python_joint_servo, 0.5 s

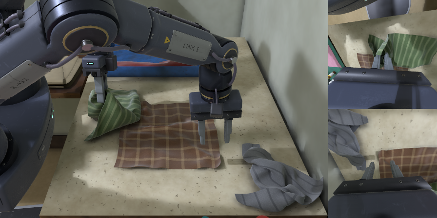R joints -2 54 15 75 -40 59 -50, 588 -119 81, 8 -1 -100, -99 12 -8, 46. L joints -25 25 -7 131 -5 26 7, 319 67 95, 0 -25 -97, 29 93 -24, 10. Torso joints 489. Base. Camera 398 -712 611, 9 80 -59, 99 -11 0
right.servo_j([-0.038, 0.941, 0.258, 1.301, -0.696, 1.027, -0.873])
right.gripper.move(0.046)
left.servo_j([-0.443, 0.440, -0.116, 2.279, -0.091, 0.455, 0.122])
left.gripper.move(0.010)
torso.move(0.489)
base.move(0.000, 0.000, 0.000)

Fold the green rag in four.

left.servo_j([-0.125, 0.329, -0.008, 2.263, 0.059, 0.556, -0.212])
left.gripper.move(0.007)
